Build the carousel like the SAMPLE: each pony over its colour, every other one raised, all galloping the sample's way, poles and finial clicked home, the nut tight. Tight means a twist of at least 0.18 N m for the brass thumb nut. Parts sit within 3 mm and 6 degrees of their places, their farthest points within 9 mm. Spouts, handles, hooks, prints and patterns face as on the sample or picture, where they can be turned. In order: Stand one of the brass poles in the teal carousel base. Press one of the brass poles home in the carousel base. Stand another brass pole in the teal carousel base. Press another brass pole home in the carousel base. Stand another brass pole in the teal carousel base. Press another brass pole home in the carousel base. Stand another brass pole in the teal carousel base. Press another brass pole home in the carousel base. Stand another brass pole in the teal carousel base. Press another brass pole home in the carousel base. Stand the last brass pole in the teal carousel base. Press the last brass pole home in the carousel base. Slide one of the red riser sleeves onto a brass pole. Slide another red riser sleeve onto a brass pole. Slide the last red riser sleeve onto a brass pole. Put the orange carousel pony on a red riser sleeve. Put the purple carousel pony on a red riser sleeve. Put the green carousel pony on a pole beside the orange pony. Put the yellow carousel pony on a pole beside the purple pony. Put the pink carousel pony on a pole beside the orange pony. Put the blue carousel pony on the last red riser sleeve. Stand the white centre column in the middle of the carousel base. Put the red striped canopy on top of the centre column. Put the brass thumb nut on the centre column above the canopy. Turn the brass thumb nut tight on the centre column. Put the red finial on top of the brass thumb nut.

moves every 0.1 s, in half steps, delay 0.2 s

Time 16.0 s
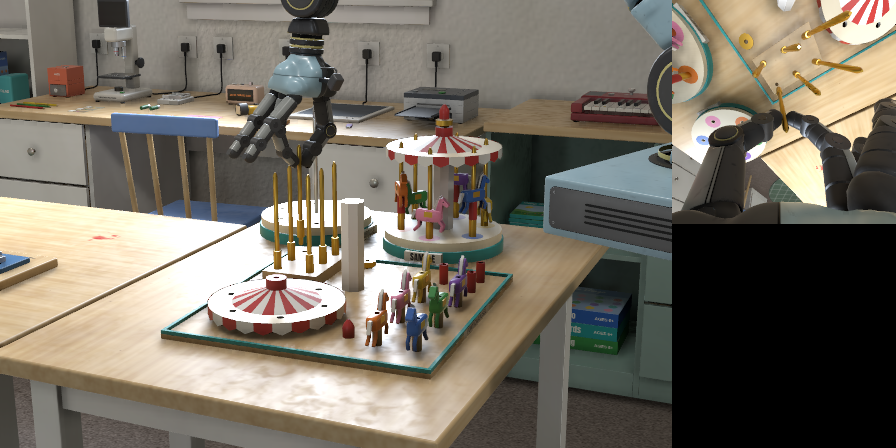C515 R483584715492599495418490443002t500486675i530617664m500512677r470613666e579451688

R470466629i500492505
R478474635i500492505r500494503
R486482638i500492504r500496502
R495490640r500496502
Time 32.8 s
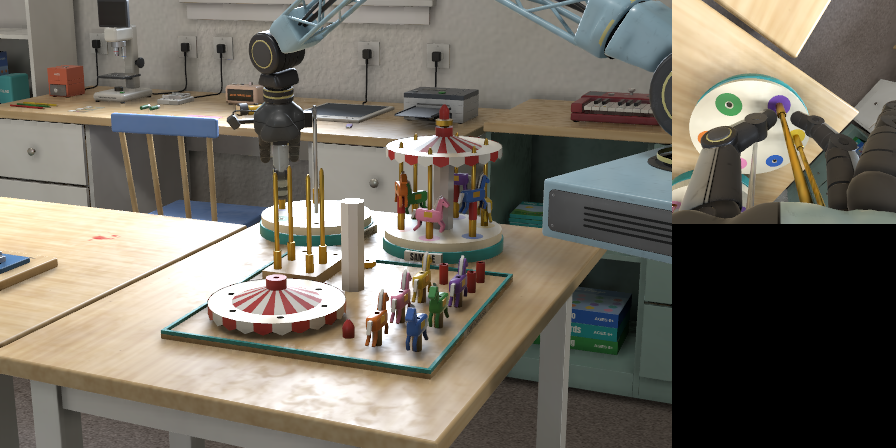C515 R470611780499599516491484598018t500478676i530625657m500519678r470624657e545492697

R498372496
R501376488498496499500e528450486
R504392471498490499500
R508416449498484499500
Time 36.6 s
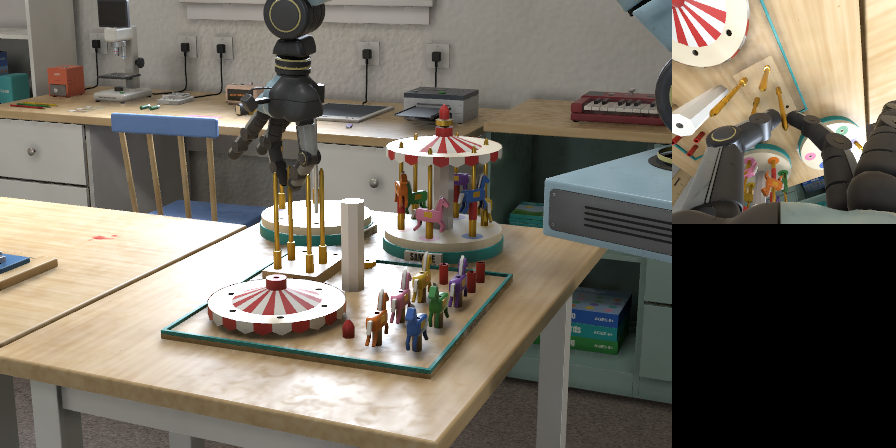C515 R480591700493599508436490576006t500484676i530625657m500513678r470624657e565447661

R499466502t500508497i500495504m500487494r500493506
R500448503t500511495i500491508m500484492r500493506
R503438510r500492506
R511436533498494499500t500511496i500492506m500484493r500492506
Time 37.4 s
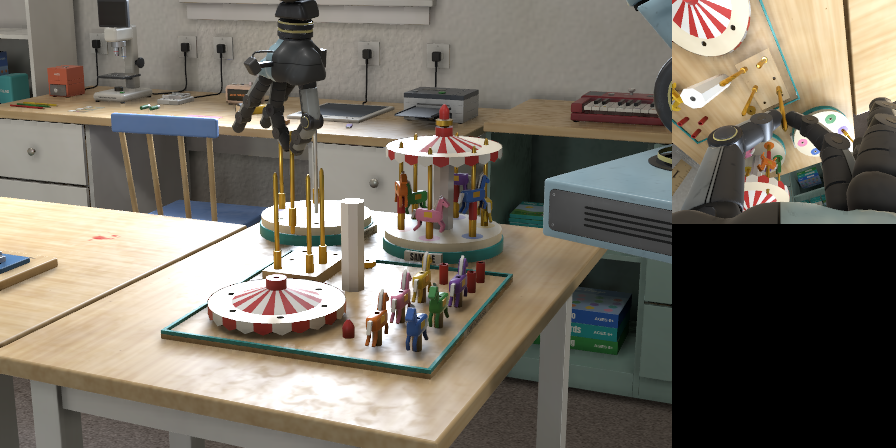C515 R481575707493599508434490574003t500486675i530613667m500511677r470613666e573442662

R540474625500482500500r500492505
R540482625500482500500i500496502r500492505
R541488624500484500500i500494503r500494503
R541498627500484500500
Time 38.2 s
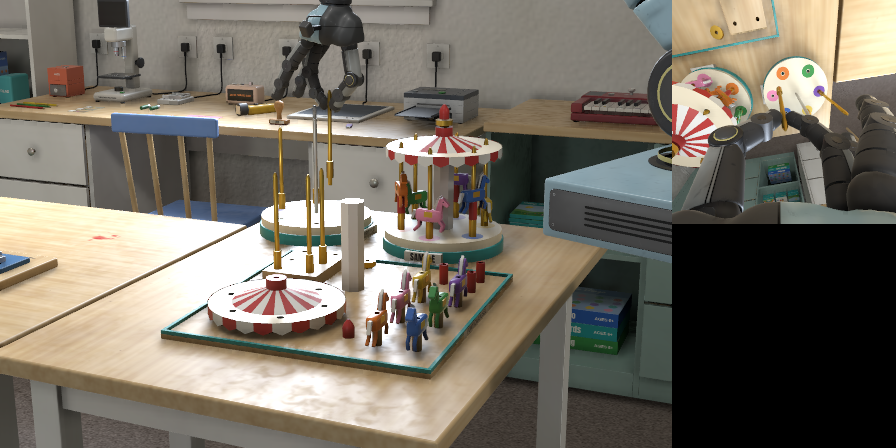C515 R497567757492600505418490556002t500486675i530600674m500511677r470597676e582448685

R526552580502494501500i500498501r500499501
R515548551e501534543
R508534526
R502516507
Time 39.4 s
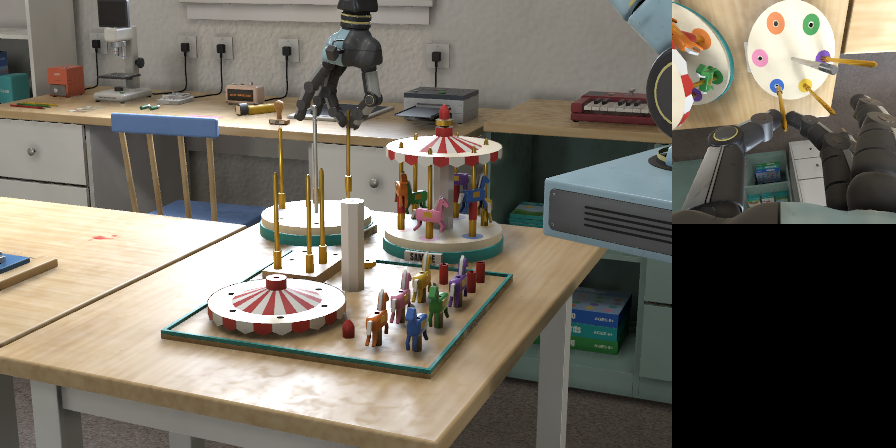C515 R505580781491599505414490550002t500486675i530595676m500511677r470595677e582461702

R502508501
R502516501500500497500
R502520501
R500516500
R501512498
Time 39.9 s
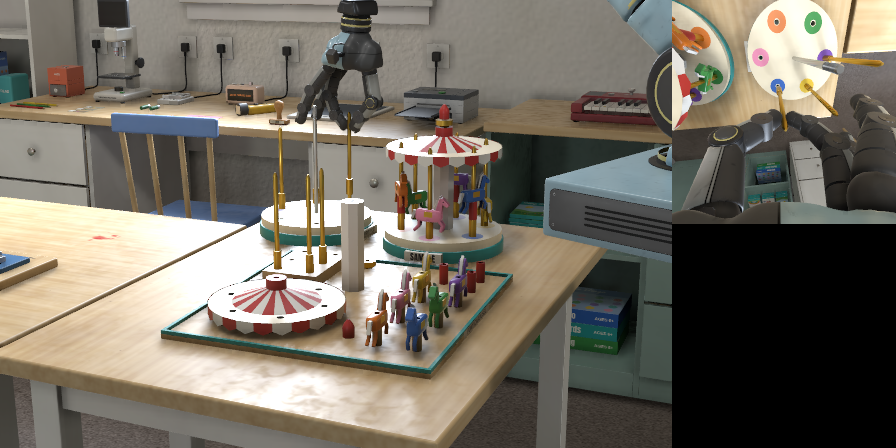C515 R505582782492600505414491550002t500486675i530595676m500511677r470595677e582462703

R501512498
R500514500
R500512500
R502506501
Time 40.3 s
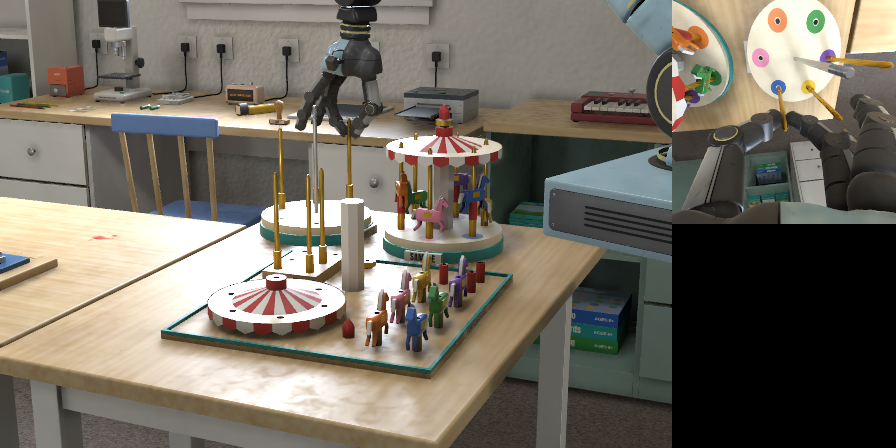C515 R505585781492600505414491550002t500486675i530595676m500511677r470595677e581463703

R500502500
hold
hold
R500504500
R500510500t500508497m500488495
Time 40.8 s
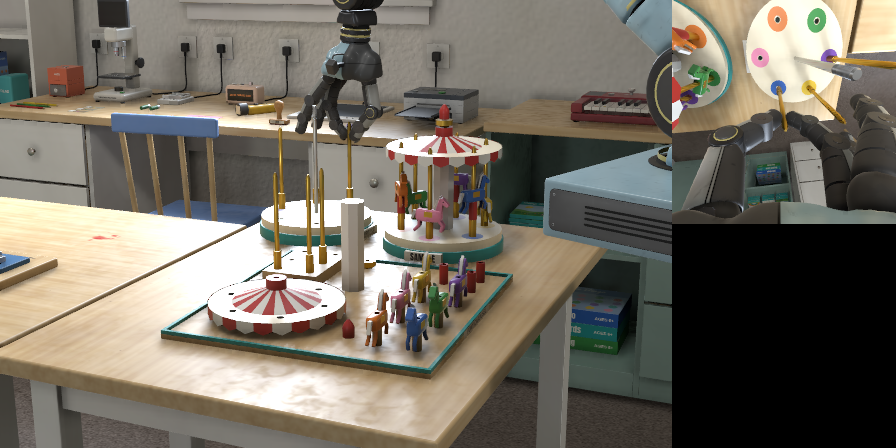C515 R505586781492600505414491550002t500486675i530595676m500511677r470595677e580463704

R500512500t500503499m500496499
R501510498t500499500m500501500
hold
R500506500t500499500
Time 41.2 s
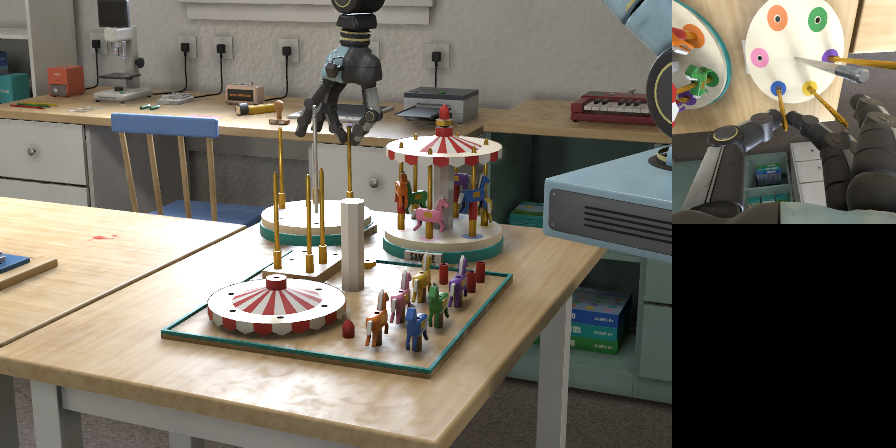C515 R505588782492600505414491550004t500486676i530595676m500512678r470595677e580464704

R500520500t500499500m500500499
R500538500500500503500t500497500m500503500
R501566498502500507500t500494500i500510495m500506500r500510495
R503582500506500509500t500494500i500517491m500506500r500517491
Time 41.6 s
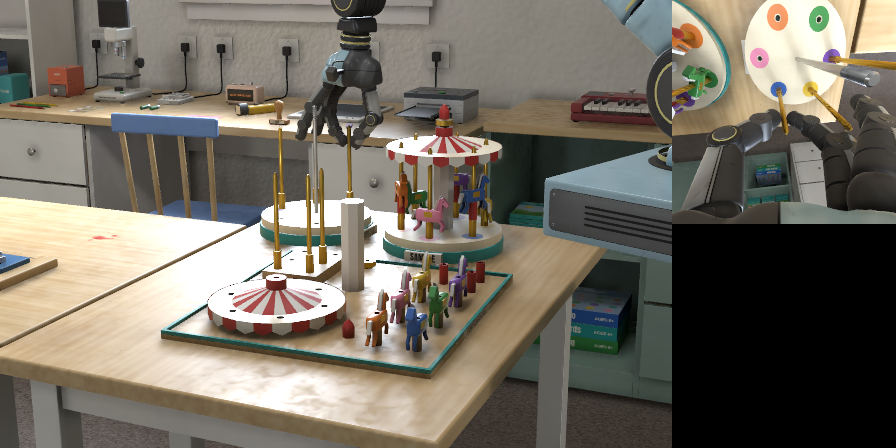C515 R505591781492600505414491550007t500484676i530595676m500514678r470595677e580465705

R503586500504500508500t500496500i500517490m500504500r500521487
R501578498504500505500i500516489r500519487
R500560500i500514490
R498544499i500511491r500509493
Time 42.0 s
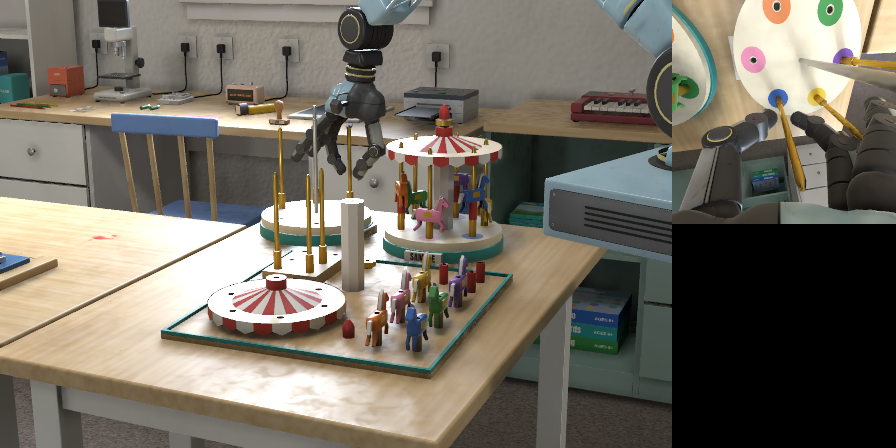C515 R505607781487599507414485550018t500478676i530611668m500519678r470612667e579469709

R500530500i500507494
R500528500
R501528498r500502498
R501534498i500501499
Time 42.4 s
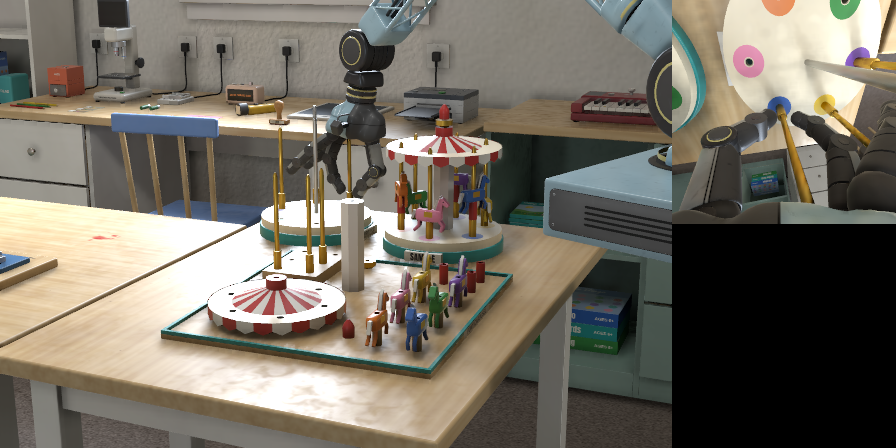C515 R505615782487599508415484549018t500478676i530623658m500520678r470623659e577474712

R501534498
Rr500503497
hold
hold
R501516498r500504496
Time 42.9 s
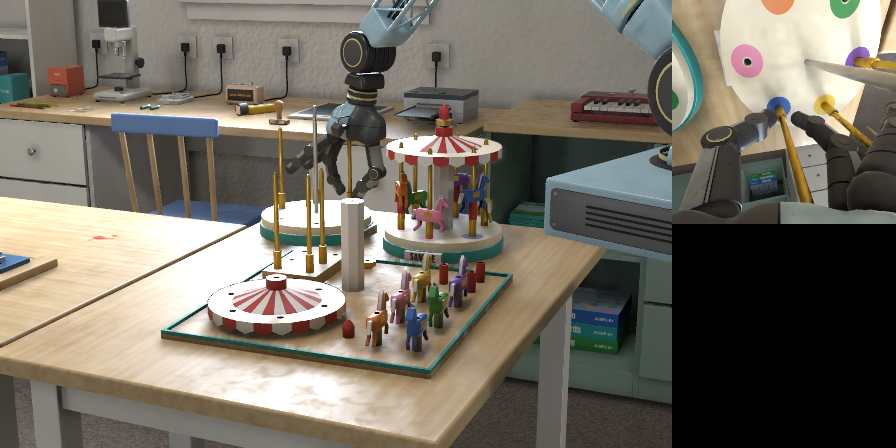C515 R505615782486599509415483549019t500478676i530624657m500520678r470622659e577474712

R501496498
R500454500
R500408500
R500374500
R500370500t500499500m500501500
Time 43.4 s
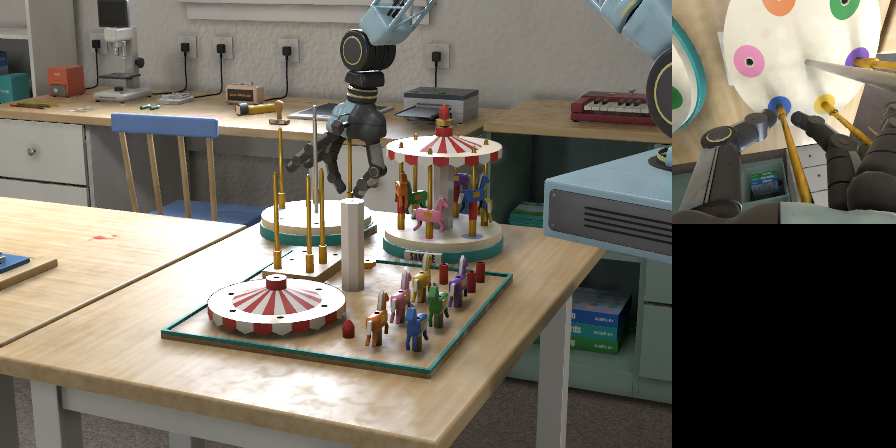C515 R505613781486599508415484549019t500478676i530624657m500520678r470622659e578473711

R498384496
R497396488
R493412458498500499500
R489424430
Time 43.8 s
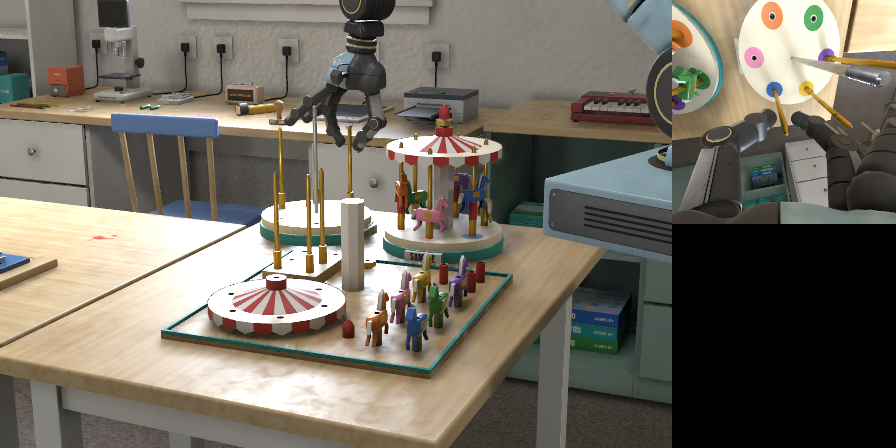C515 R505588781486599509415484549020t500478676i530624657m500520678r470622659e583461703

R485440398497500498500
R483454384
R481470373498500496500
R483480371498500496500
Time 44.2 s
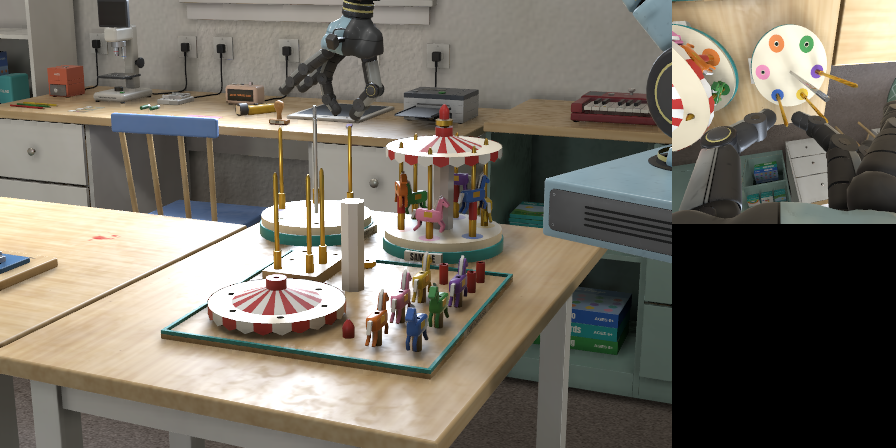C515 R503572768487599508415484550020t500477676i530624657m500521678r470622659e586450692

R481490370498500496500
R483496371498500496500
R481504370
R482510368497500498500
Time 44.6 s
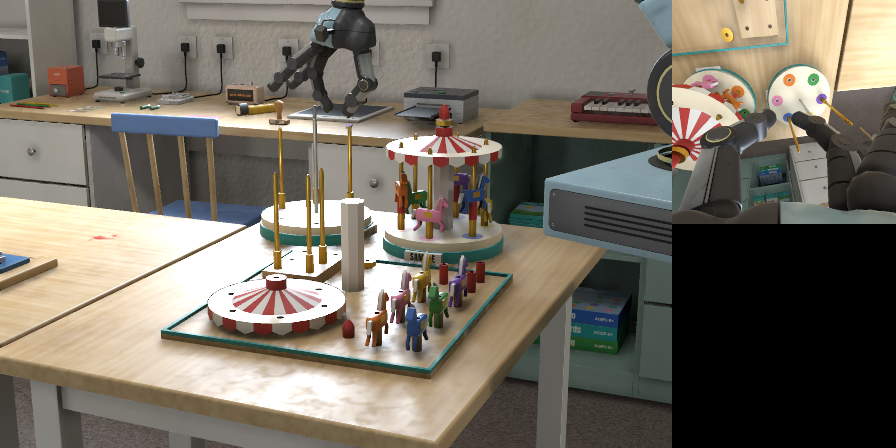C515 R500567742488599507414486550020t500477676i530624657m500521678r470622659e587441677

R483518371495500496500
R483524377
R484534392
R489538413
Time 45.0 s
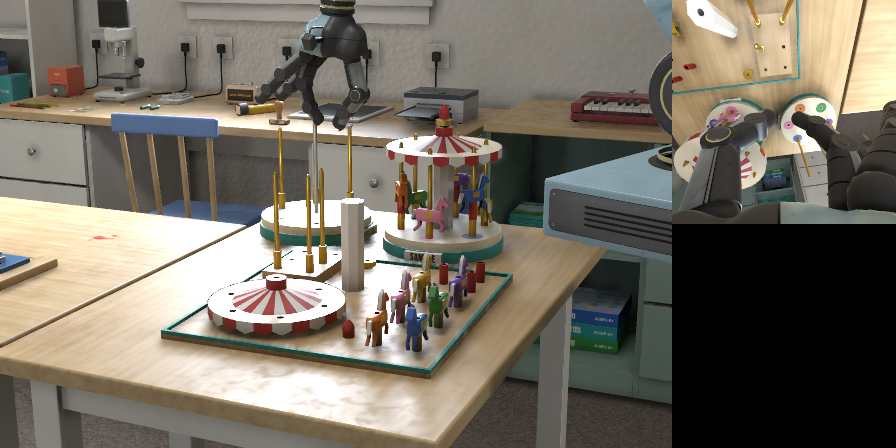C515 R496569715490599506414488550020t500477676i530624657m500521678r470622659e587437665

R492534443
R496524468
R498512486
hold
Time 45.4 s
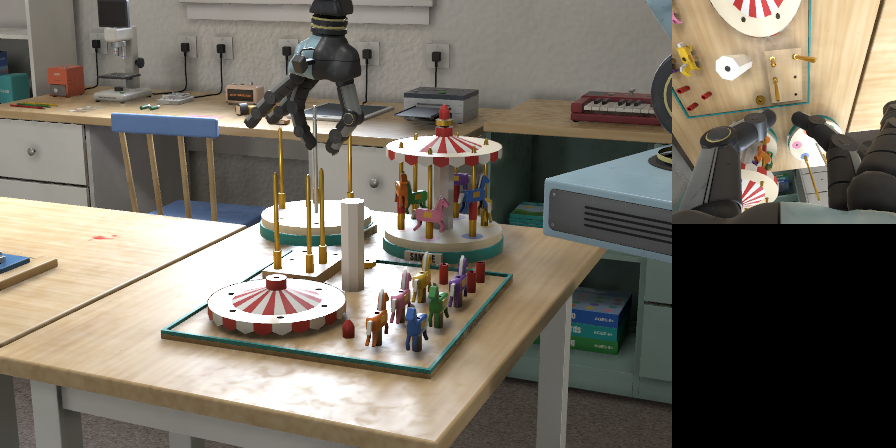C515 R494576697491599506414489550020t500477676i530624657m500521678r470622659e584436659

R500500500
hold
hold
hold
hold
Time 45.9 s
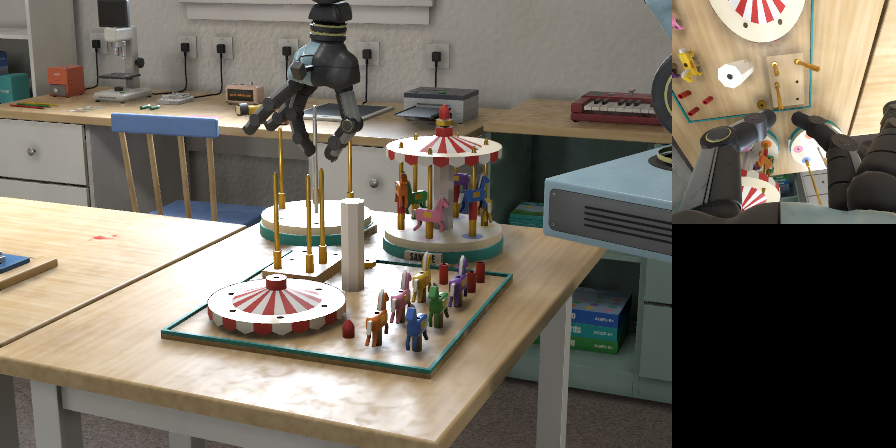C515 R493578695491599505414490550020t500477676i530624657m500521678r470622659e583436659

R500516500
R500534500
R500554500
R501560498t500502500m500499500r500503497
R501550498t500505500m500496500
R500534500
